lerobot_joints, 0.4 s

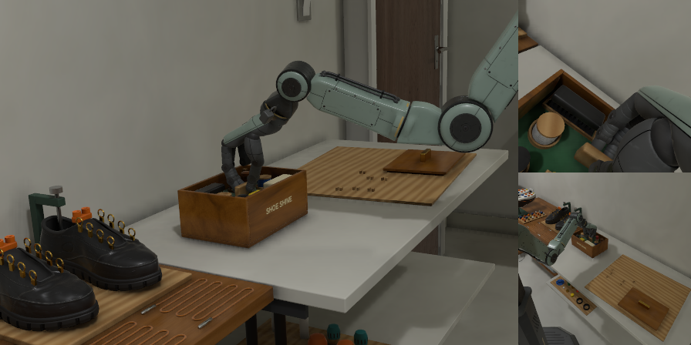R joints 26 26 86 -13 -75 18, 672 -326 100, 2 -4 -100, 70 -72 4, 10, tips 20 41 149, 31 70 150, 9 70 151, -13 52 68. Torso joints 645. Base. Camera 939 1102 481, -20 -95 -24, -97 22 -5
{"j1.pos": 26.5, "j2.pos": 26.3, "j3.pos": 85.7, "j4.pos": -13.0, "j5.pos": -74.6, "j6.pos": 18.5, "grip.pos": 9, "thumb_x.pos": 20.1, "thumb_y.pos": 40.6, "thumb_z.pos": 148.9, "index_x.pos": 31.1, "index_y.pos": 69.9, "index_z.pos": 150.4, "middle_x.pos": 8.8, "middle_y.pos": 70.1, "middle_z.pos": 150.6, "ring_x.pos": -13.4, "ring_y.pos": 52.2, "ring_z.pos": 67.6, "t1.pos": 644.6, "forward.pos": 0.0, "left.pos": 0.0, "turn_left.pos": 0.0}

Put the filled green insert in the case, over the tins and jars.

{"j1.pos": 26.4, "j2.pos": 26.6, "j3.pos": 85.4, "j4.pos": -13.1, "j5.pos": -75.0, "j6.pos": 18.4, "grip.pos": 12, "thumb_x.pos": 20.0, "thumb_y.pos": 38.0, "thumb_z.pos": 148.3, "index_x.pos": 31.2, "index_y.pos": 72.9, "index_z.pos": 149.7, "middle_x.pos": 8.9, "middle_y.pos": 73.4, "middle_z.pos": 150.3, "ring_x.pos": -13.4, "ring_y.pos": 52.3, "ring_z.pos": 67.6, "t1.pos": 644.5, "forward.pos": 0.0, "left.pos": 0.0, "turn_left.pos": 0.0}
